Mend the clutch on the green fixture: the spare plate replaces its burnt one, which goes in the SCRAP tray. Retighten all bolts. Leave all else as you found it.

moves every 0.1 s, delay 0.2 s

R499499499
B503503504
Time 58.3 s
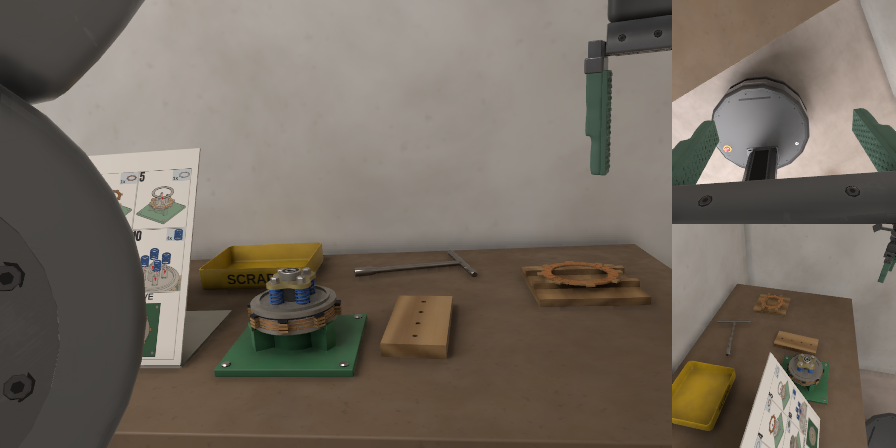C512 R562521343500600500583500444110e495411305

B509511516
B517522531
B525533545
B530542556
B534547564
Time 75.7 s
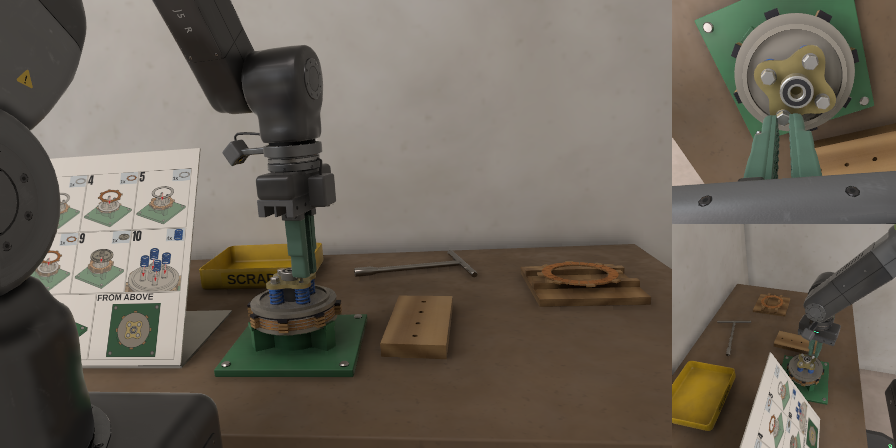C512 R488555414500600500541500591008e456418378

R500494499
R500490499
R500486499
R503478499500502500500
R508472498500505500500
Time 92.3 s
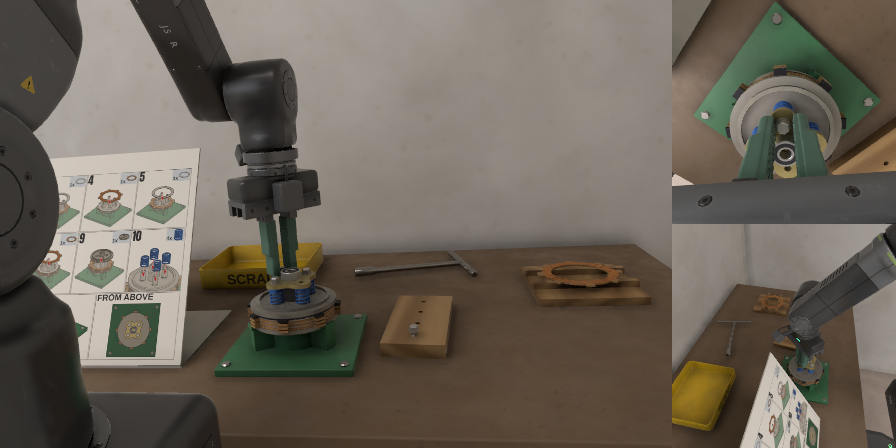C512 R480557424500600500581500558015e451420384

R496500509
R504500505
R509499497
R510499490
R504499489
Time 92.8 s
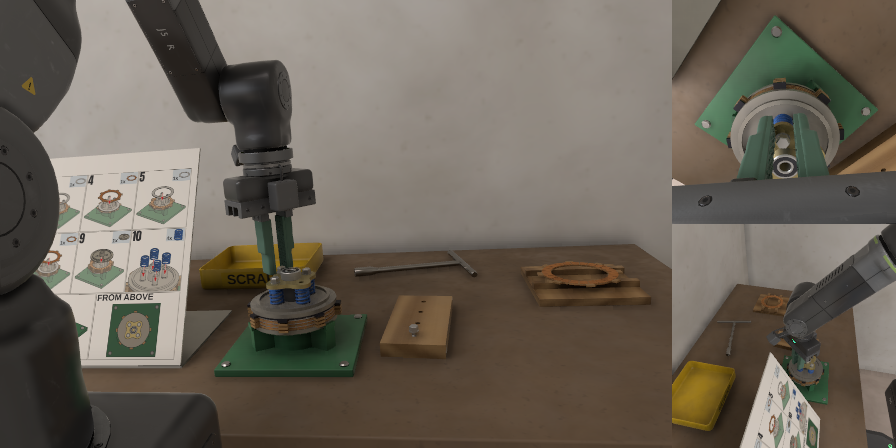C512 R479557427500600499581500558015e451421385

R496499493
R490500501
R490500507
R495500505
R502500500
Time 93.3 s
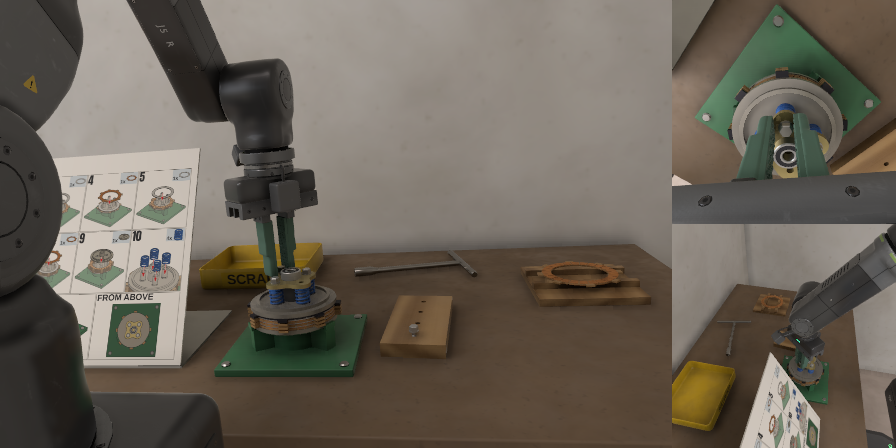C512 R478557426501600500581499558015e450420384

hold
hold
R500499499
hold
R500499499500503500500
R500497499500517500500
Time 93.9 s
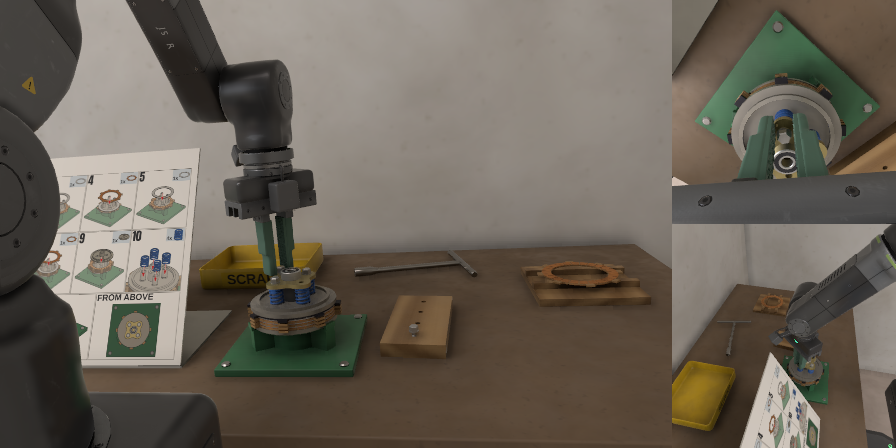C512 R479557426500600500581500558014e451421385

R501495500500529500500
R501496500501526500500
R501499499500517500486
R500500499500508500500
hold
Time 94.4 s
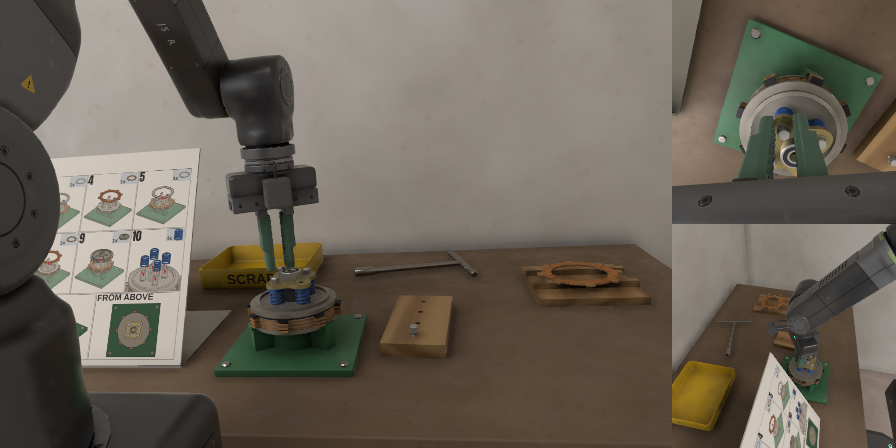C512 R479556426500600500597500525014e451420384

R499499499
hold
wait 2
R500498499
R500497499500499500500
R499497499500494500500
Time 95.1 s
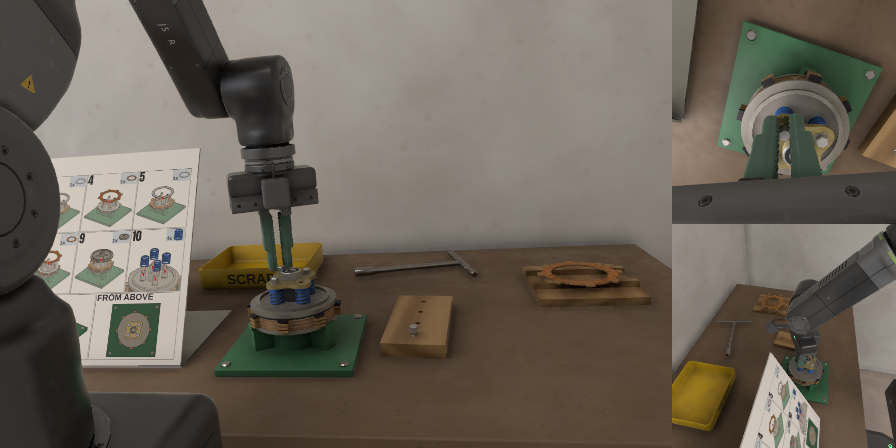C512 R479556426500600500597500523008e451420384

R499498499500489500500
R499499499500485500500
R499500499500481500500
R498500498500471500500
R498499498500460500500
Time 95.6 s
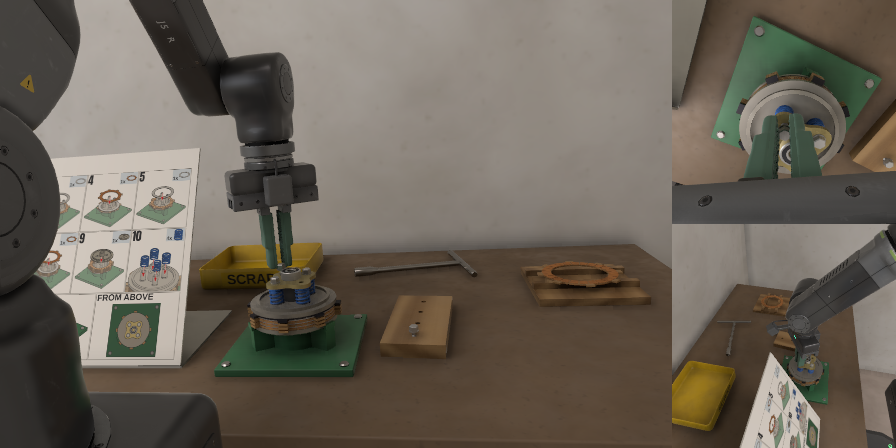C512 R479555426500600500591500541008e450420383

R498499497500451500500
R498499497500448500500
R498499497500455500500
R499499497500466500500
R499500498501481500500
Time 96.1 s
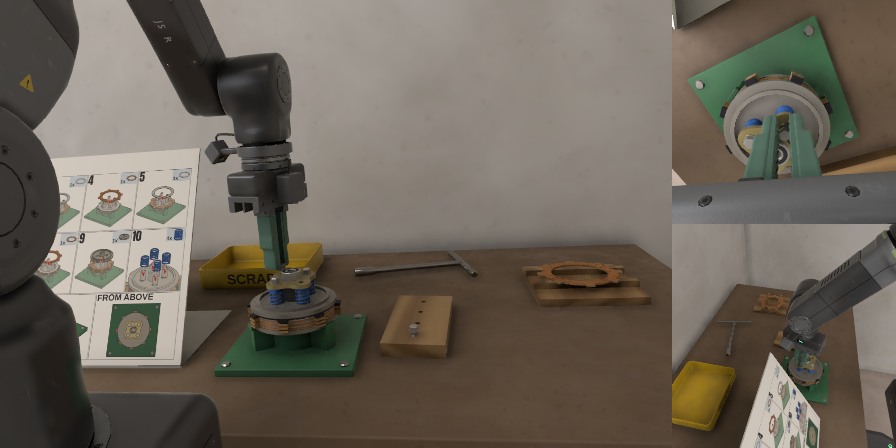C512 R478555425500600500532500595008e450419383

hold
R500499498
hold
hold
hold
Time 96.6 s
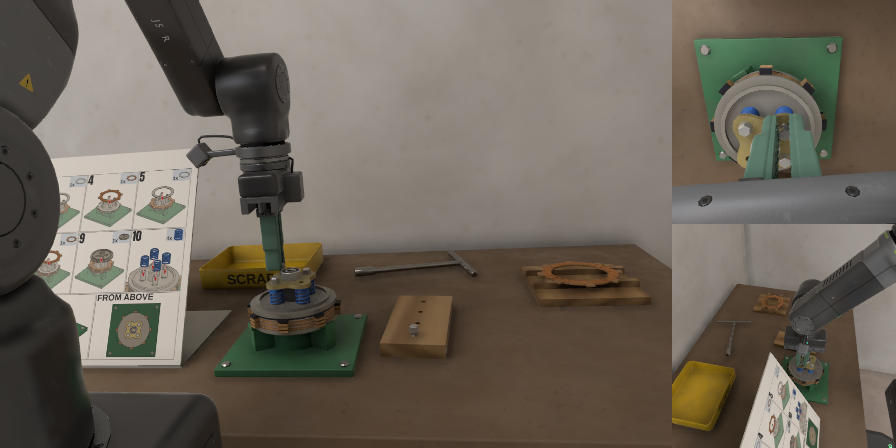C512 R478555424500600500509500600008e450419382

R500497499
R500494499
R499490499
R500486499
R503478499500503500500
R509472499500509500500
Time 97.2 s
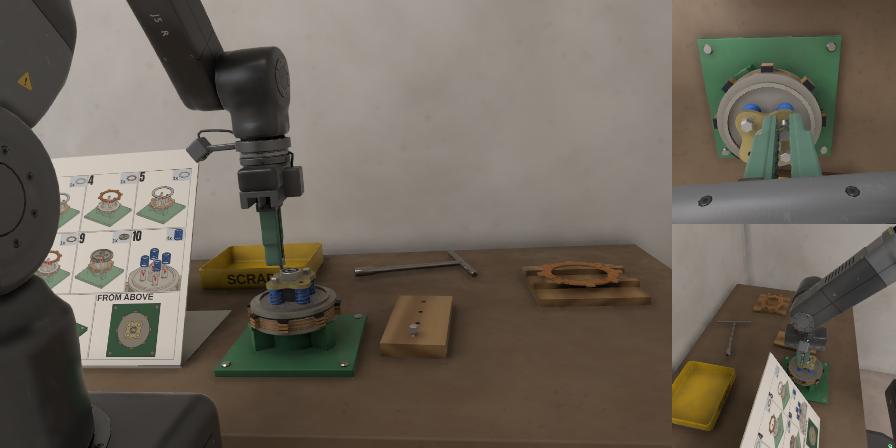C512 R478552424500600500509500600008e449417379

R519476498500520500500
R530485496499530500500
R536494496499536500500
R537500496500538500500
R536506496500536499500
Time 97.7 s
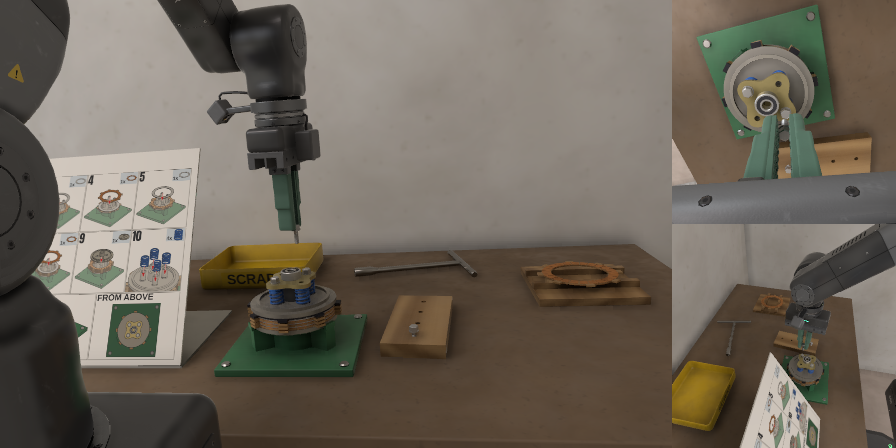C512 R488542424500600500543500590008e453415373

R534512496500533499500
R531522497500532499500
R530531496500531500500
R530535497500530500500
R530534496500530499500
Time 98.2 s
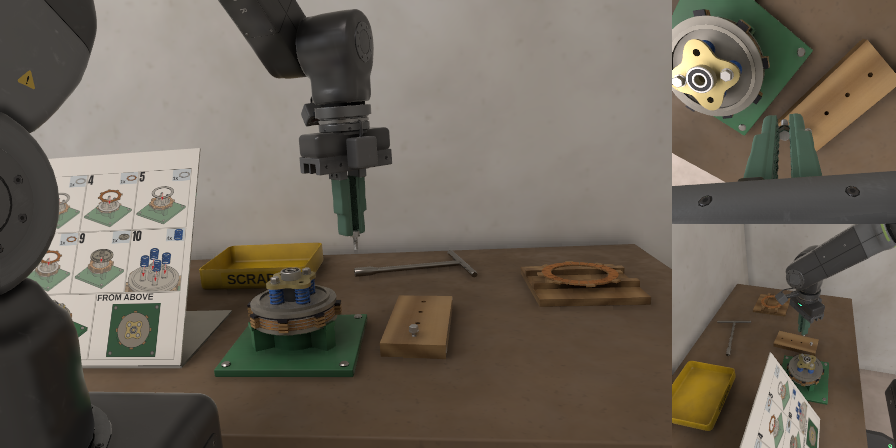C512 R507549423500600500589500545008e466422381

R527532496500529499500
R524528497501525499500
R517520498501518499500
R510511498500511500500
R504504499500505500500
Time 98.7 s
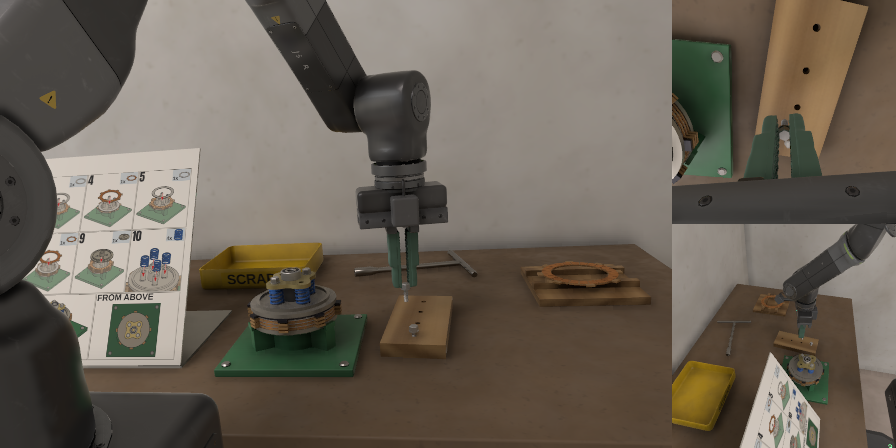C512 R522567422500600500600500494008e479433390

R500501499
hold
hold
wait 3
R498499500
hold
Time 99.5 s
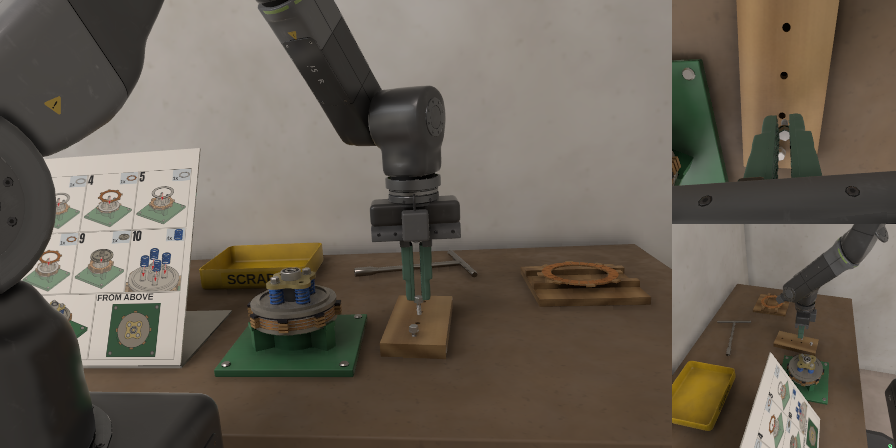C512 R524569422500600500599500488008e481435391

hold
hold
R498504499
R498508499
R498509499
R499507499
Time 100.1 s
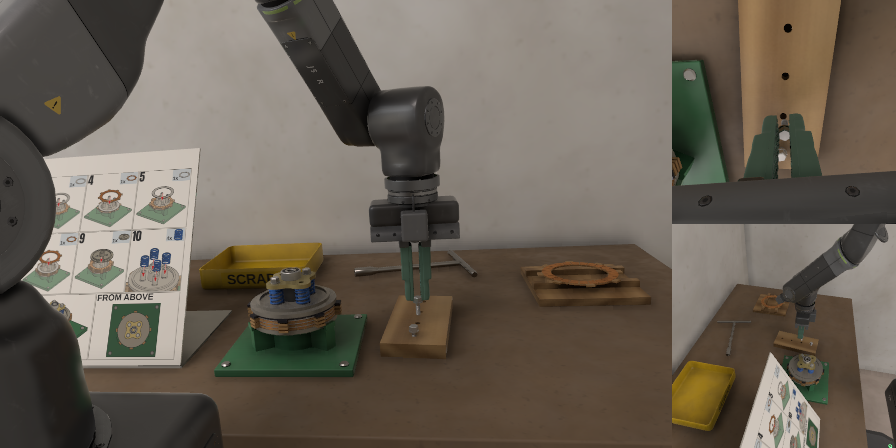C512 R524571422500600500599500488008e481436392

R499507499
R499507499
hold
hold
hold
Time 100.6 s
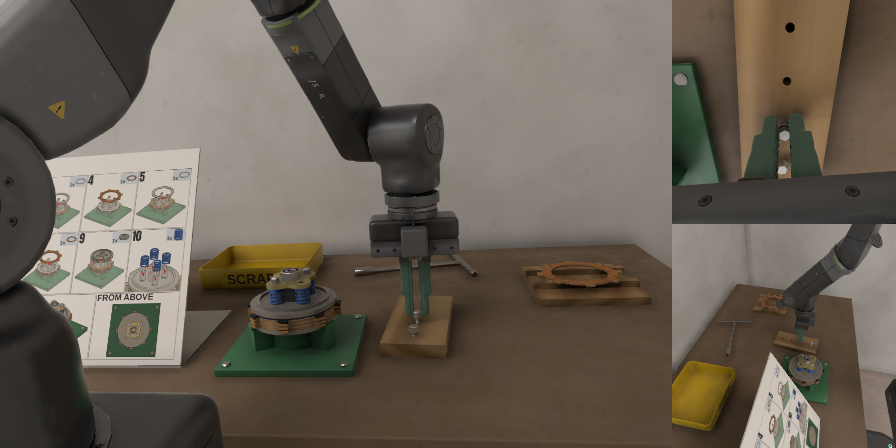C512 R524575422500600500599500488008e482438394

R499499500500500499510
R499499500500500499509
hold
hold
hold
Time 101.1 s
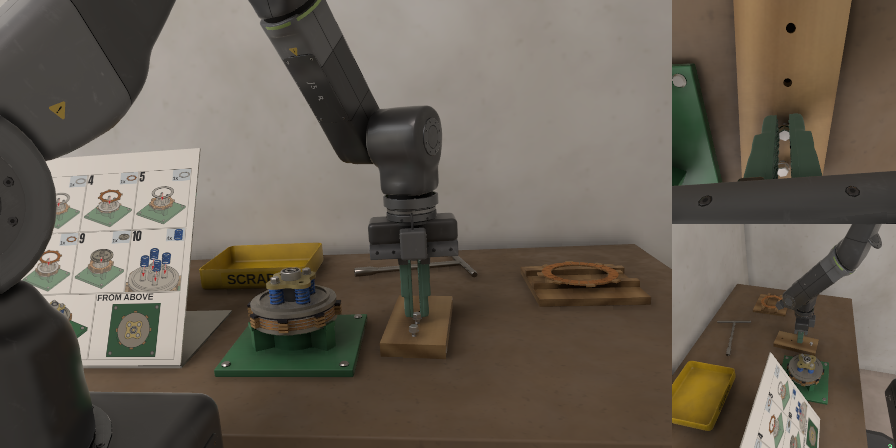C512 R523575422500600500599500488018e482438394

hold
R499495499500501500500
R497487499500503500500
R490479498500509500500
R479473497500518500497
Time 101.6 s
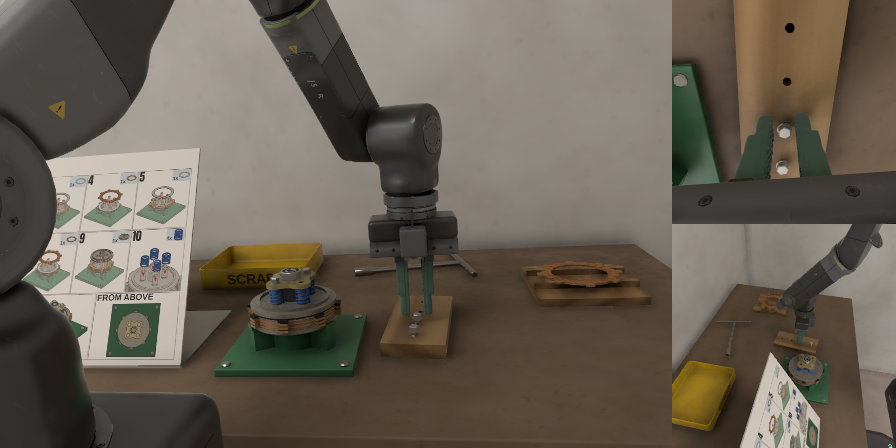C512 R523572422500600500599500486017e481436392

R471471497500526500500
R467473497500531500500
R465477497500534501500
R464478497500534501500
R464482496500535500500
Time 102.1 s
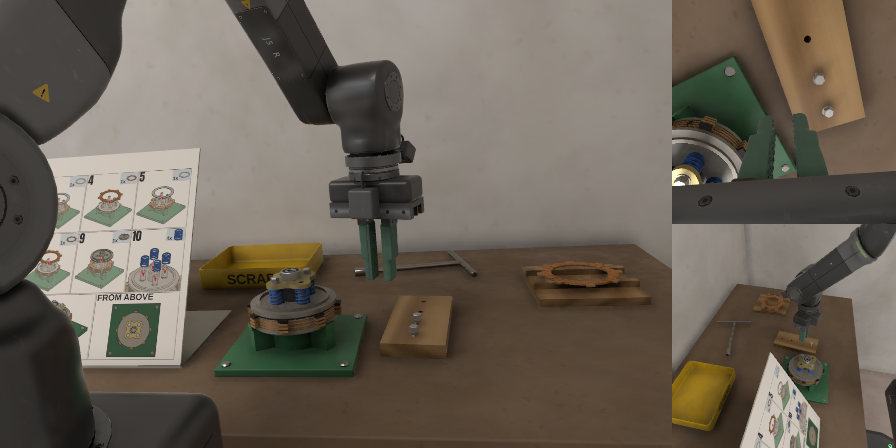C512 R509558420500600500580500440014e468424384

R463487496500536500500
R462493496500536501500
R462497496500537501500
R463499496500535500500
R466500497501532500500
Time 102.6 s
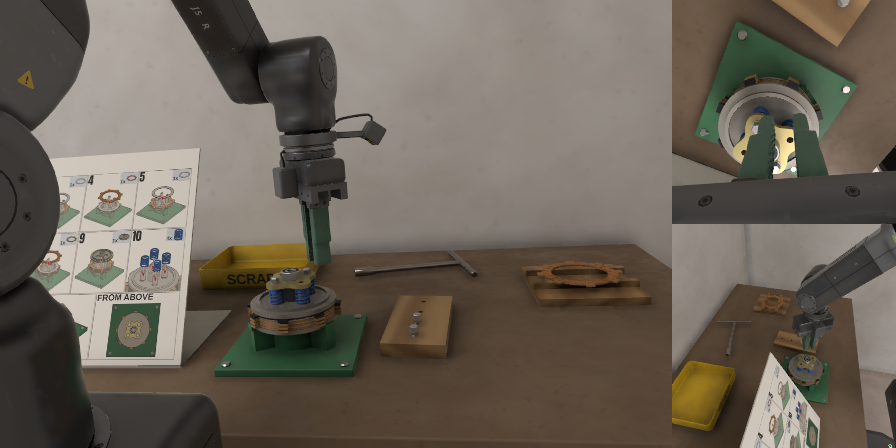C512 R489553418500600500525500403014e455418378

R474501497501526500500
R483501498500517501500
R491500499500509501500
R496500499500504500500
R499500499
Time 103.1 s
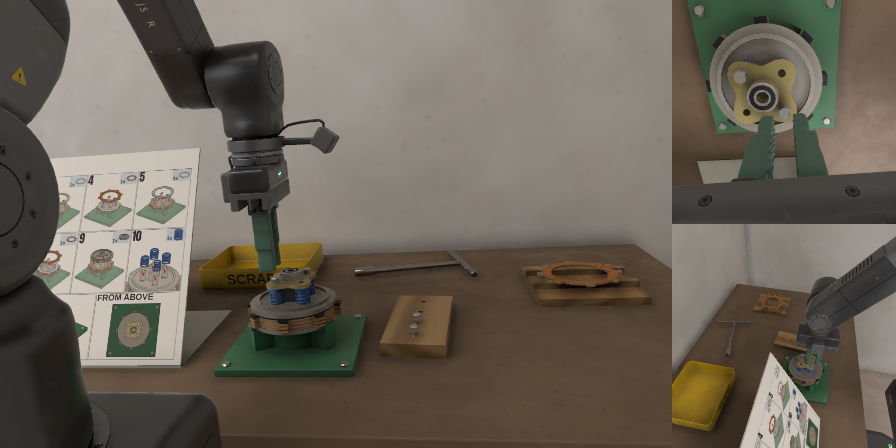C512 R476553416500600500484500401014e449416376

hold
hold
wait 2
R501500499
hold
hold
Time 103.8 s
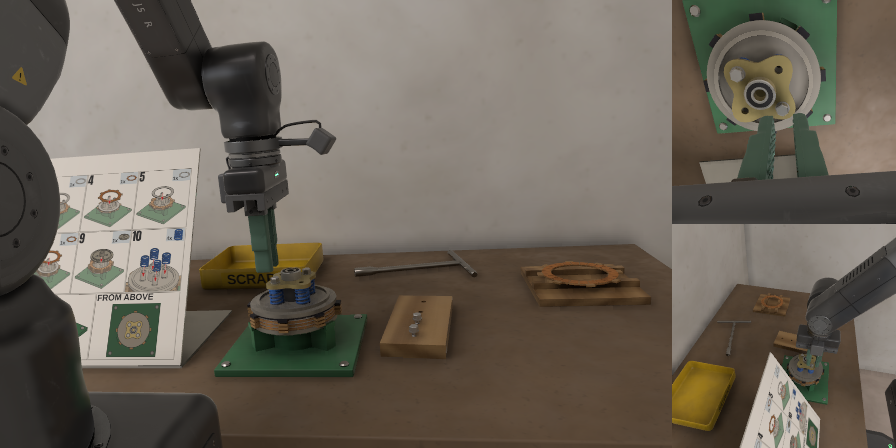C512 R476553416500600500483500401014e448416376

hold
R499503500
R498507500
R498509500500499501500
R499508499500499501486
hold
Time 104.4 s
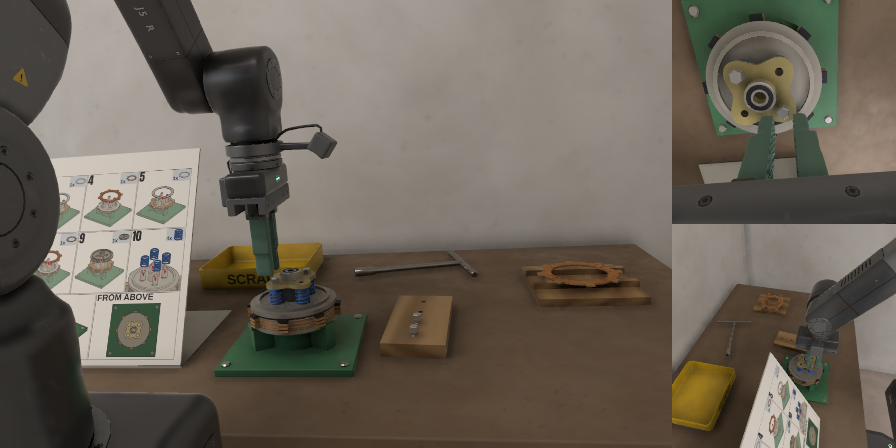C512 R476555416500600500484500401014e449417379

R500501499
hold
R500500499500497500500
R500500498500482500500
R500500497501464500500
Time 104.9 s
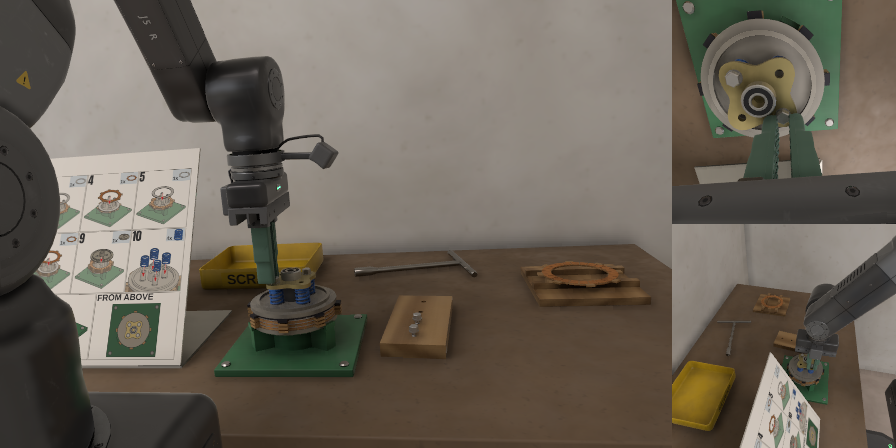C512 R476557416499600500485500401008e450418380

R500500496501450500500
R501500496500444499500
R502500497500443499500
R502499497500446500510
R501499498500466500506
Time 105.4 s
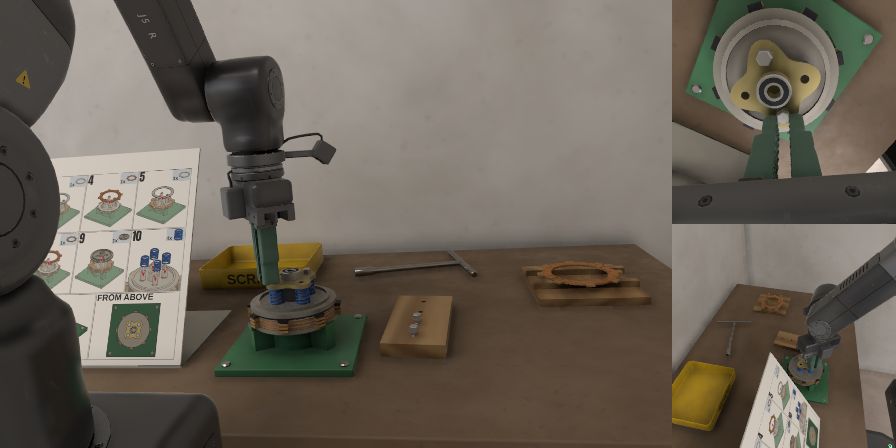C512 R477557415500600500560500420008e450417379

R500500499500488500500
hold
R500500500500504500500
R499500501500524500500
R498501501500542500500
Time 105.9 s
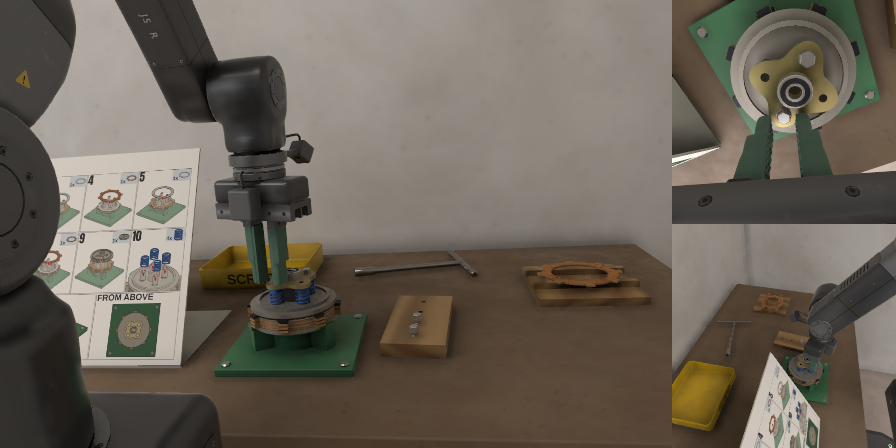C512 R477557414500600500587500451014e450417379

R498501501500532500500
R499501500500512500500
hold
hold
R496499500
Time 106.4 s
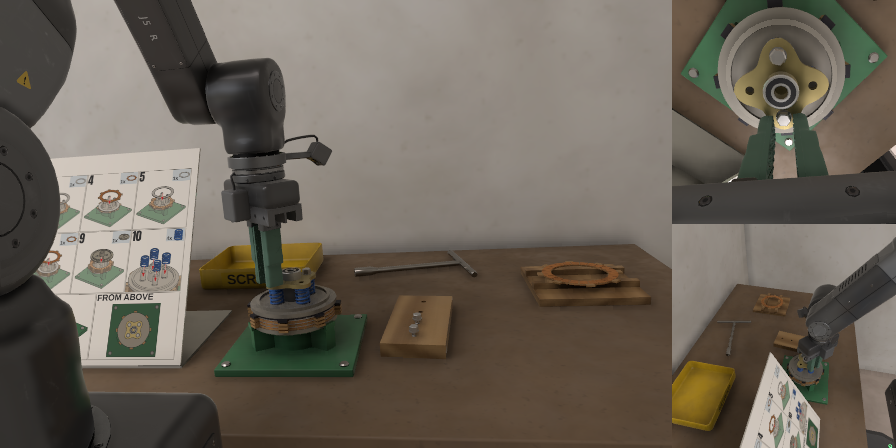C512 R477558415499600500558500419014e450418380

R494499501
R500499505501500499500
R507499508
R510499504
R507499496
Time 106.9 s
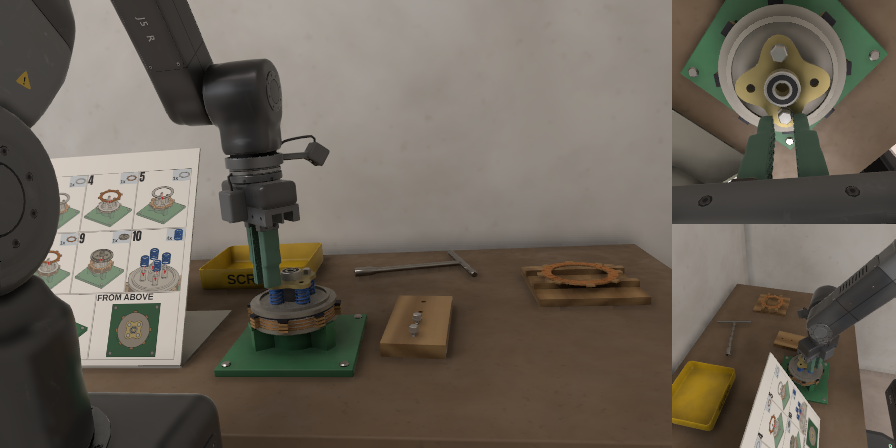C512 R477558416500600500558499418015e450418380

R498499490
R490499489
R489499494
R493500502
R502500509
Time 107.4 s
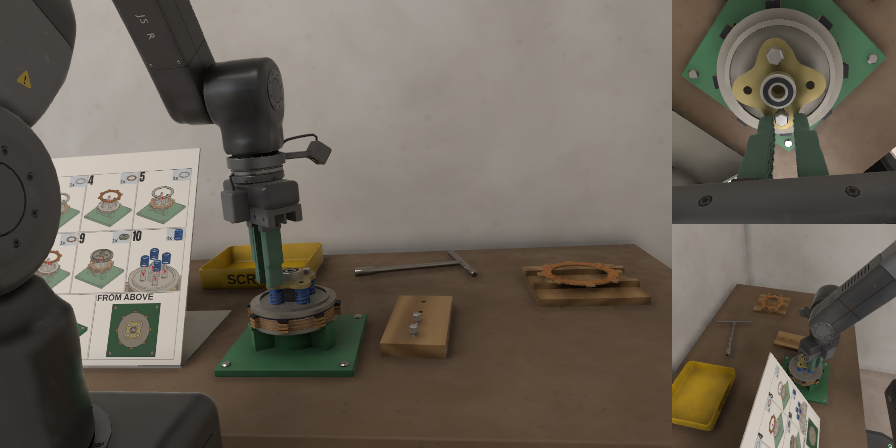C512 R476558414500600501558501419014e449417379

R509500509
R511500504
R507500496
R498499490
R491499489
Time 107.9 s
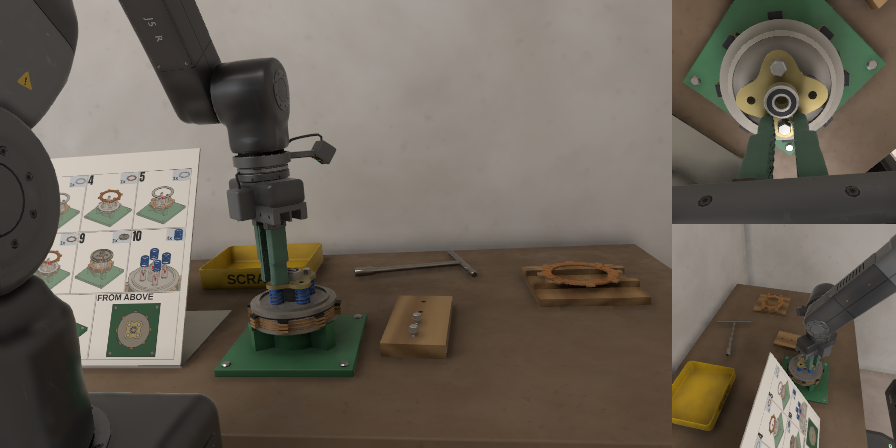C512 R479558416500600501558500419015e451418380

R489499494
R492499502
R502499509
R510500509
R511500505
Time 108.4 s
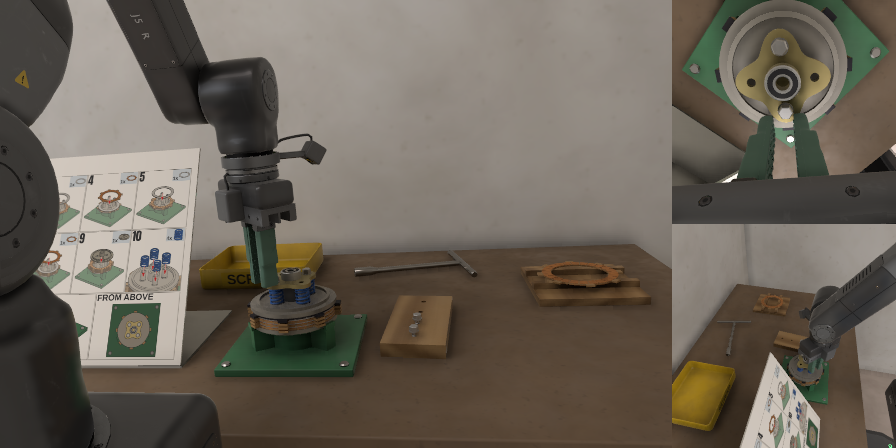C512 R476557415500600500558500419015e449418380

R506500496
R498500490
R491499489
R489499494
R493499503
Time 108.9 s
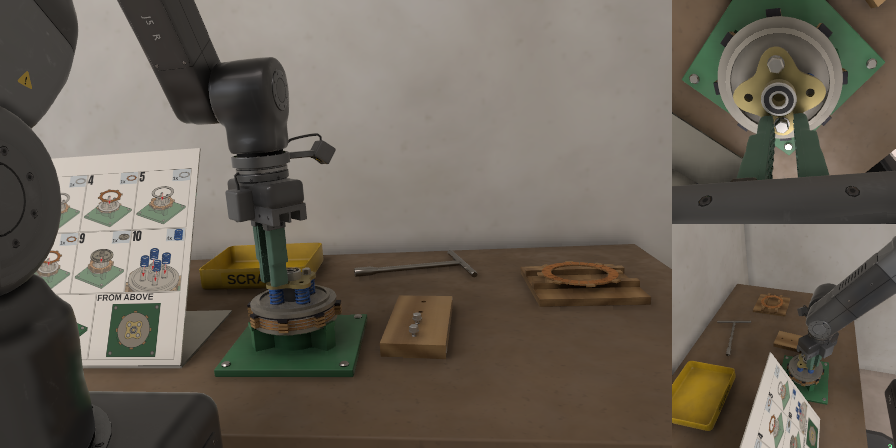C512 R477558415500600501558501419015e450417379

R502500509
R509500509
R511500505
R507500496
R498499490
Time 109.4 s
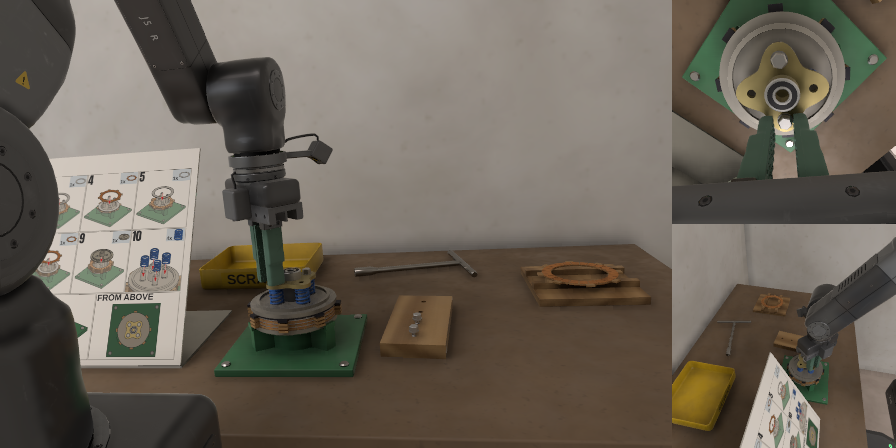C512 R478557416500600500558500419014e451418380

R490499489
R489499494
R493499503
R502499510
R509500509
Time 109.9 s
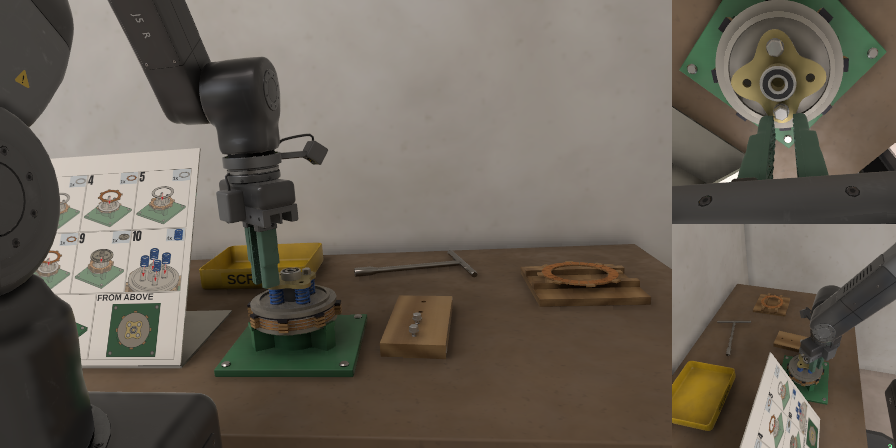C512 R475557415500600501558500419015e449417379

R511500505
R507500496
R498499490
R491499489
R489499495
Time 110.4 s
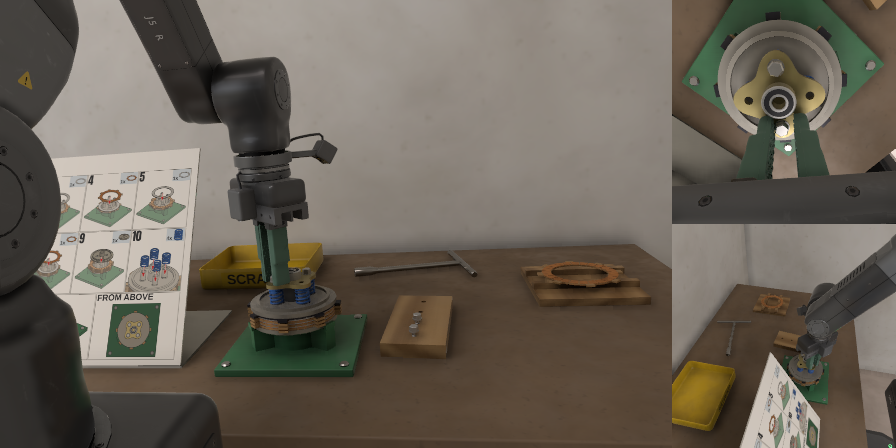C512 R478557415500600501558501419015e450418379

R492499503
R502499509
R509500509
R507500505
R499500498
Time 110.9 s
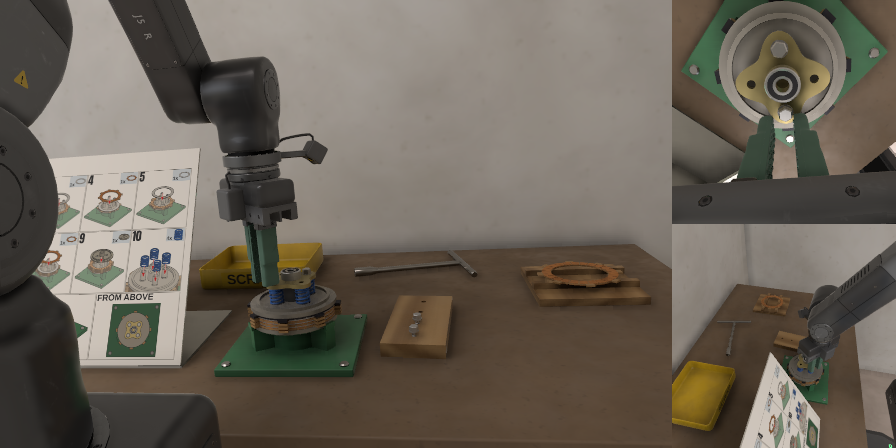C512 R477557416500600500558500419015e450418380

R496500495
hold
hold
hold
R496499500
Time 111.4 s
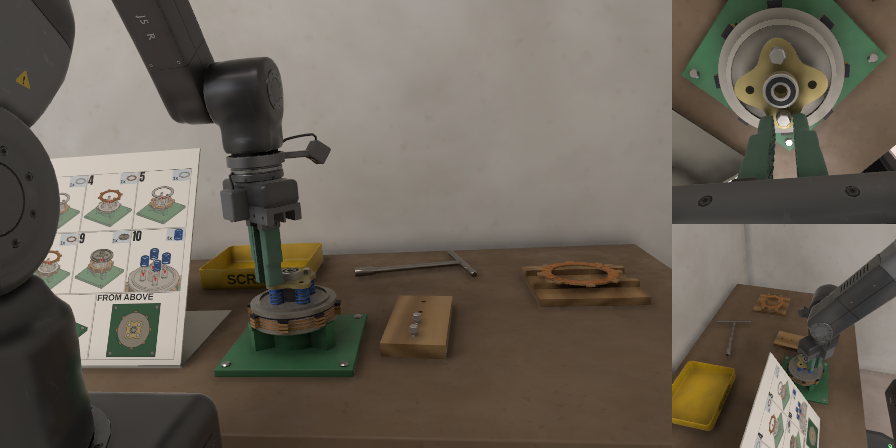C512 R477557415500600500558500419014e450417379

R494499502
R500499505
R507499508500499501500
R510499504
R507500496501500500500
R498500490
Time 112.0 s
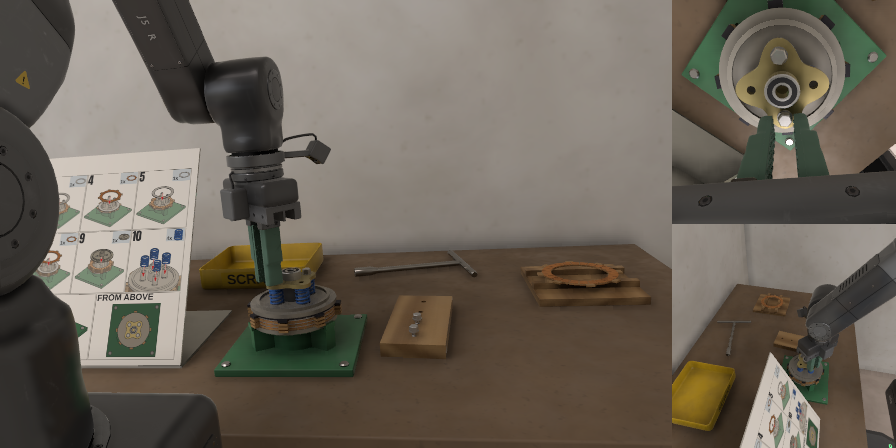C512 R478557416500600499559500419014e451418380

R490500489
R489500494
R493499503
R502499509
R509500509
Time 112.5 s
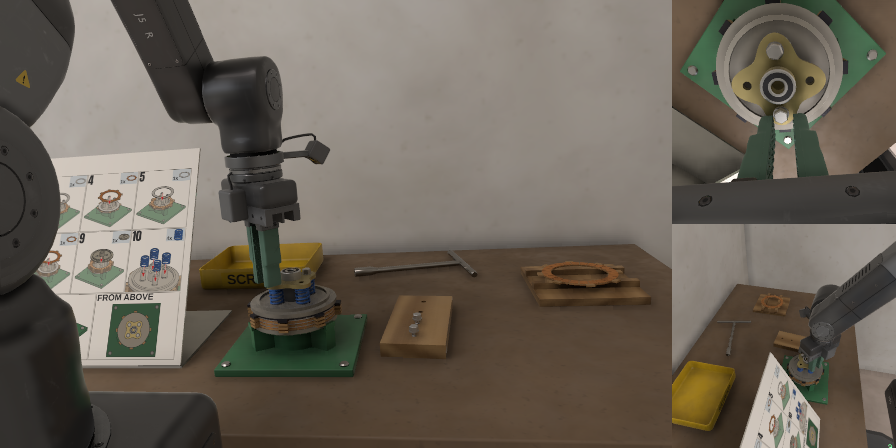C512 R475557414500600501558500419014e449417379

R511500505
R507500496
R498500490
R490499489
R489499494
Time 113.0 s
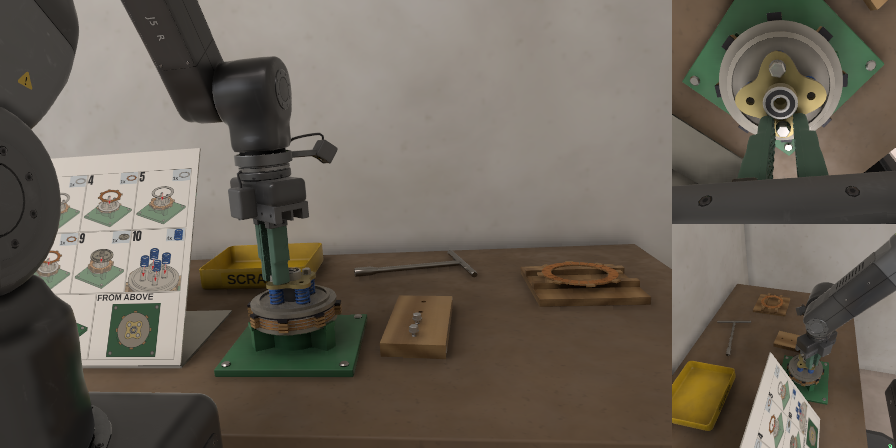C512 R478557415500600501559501419015e451418379

R493499503
R502500509
R510500509
R512500505
R506500496
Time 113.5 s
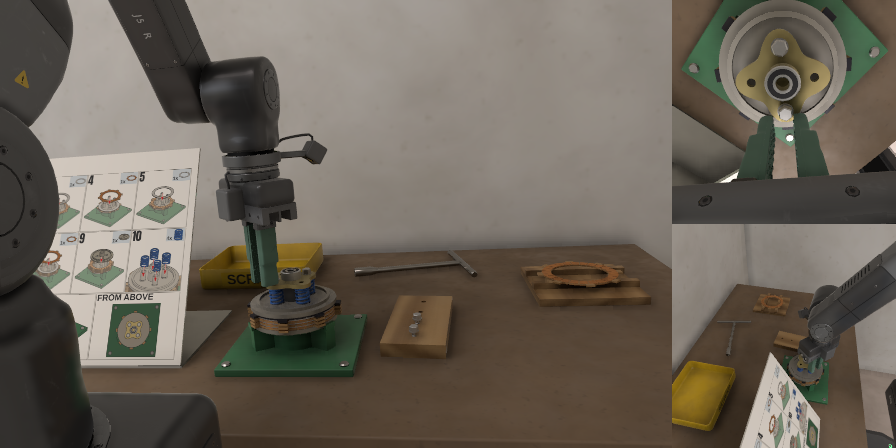C512 R476557415500600499558499419015e450418380

R497500490
R491499489
R493499493
R498499500
R501499502
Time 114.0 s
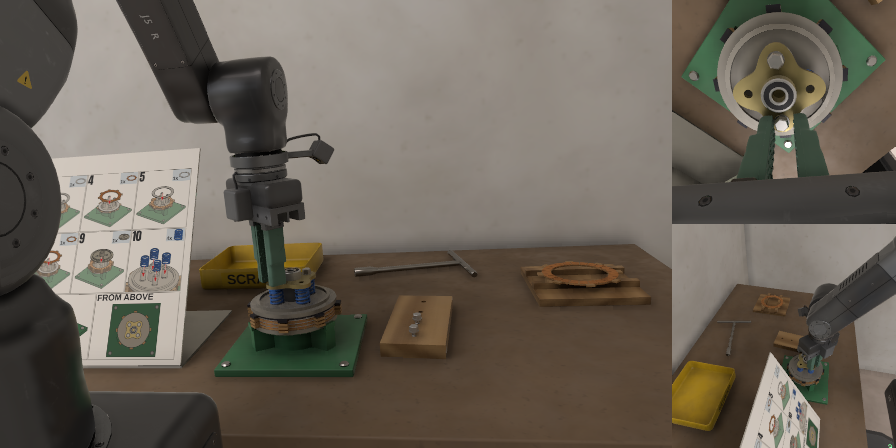C512 R476557414500600501559501419015e450417379

hold
hold
hold
R500498500500503500500
R500496500500506500486
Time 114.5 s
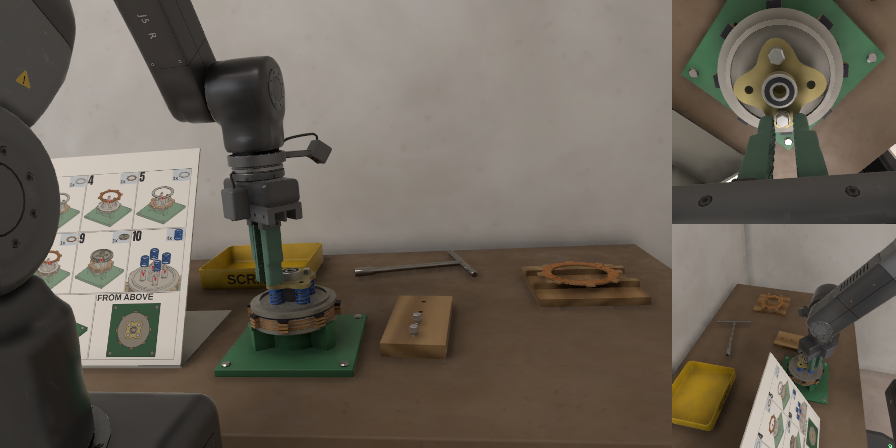C512 R477557415500600500558500419014e450417379

R500496500500505500500
hold
hold
hold
hold
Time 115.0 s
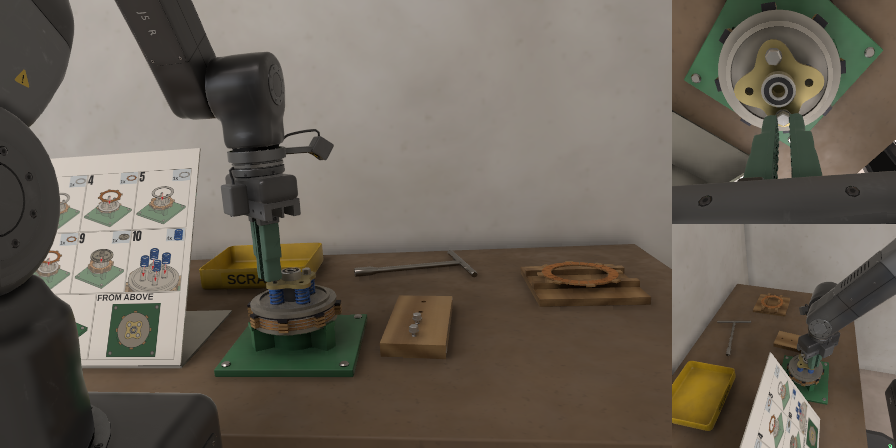C512 R477556415500600500553500415008e450417378

hold
R500499499
R500497499500499500500
R500497499500494500500
R500497499500489500500
R500497499500485500500
R500497499500481500500
R501497499500471500500
R501497498500462500500
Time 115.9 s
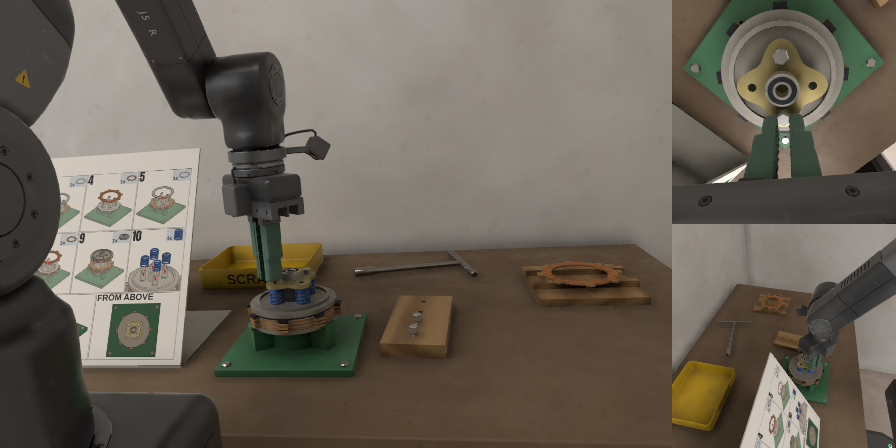C512 R477556415500600500568500427008e450417378

R501497499500461500500
R501498499500465500500
R501500499500479500500
R500500499
hold
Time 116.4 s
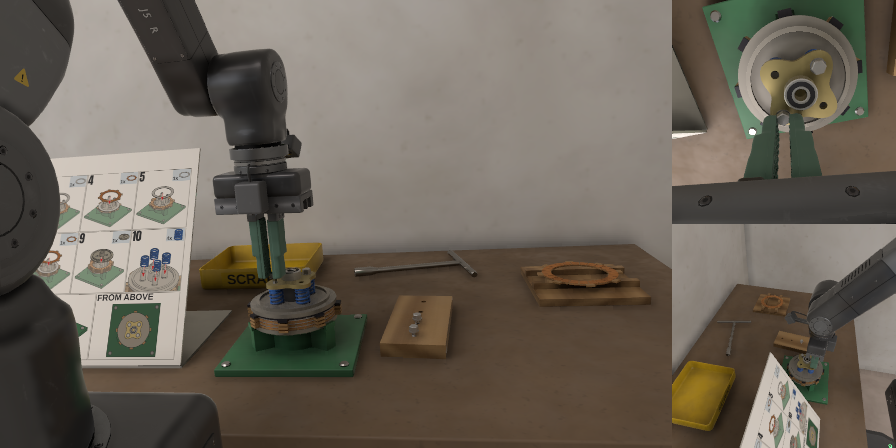C512 R478555415500600500598500482008e450417378

hold
R499497499
R500494499
R500490499
R500486499
R502478500500501500500
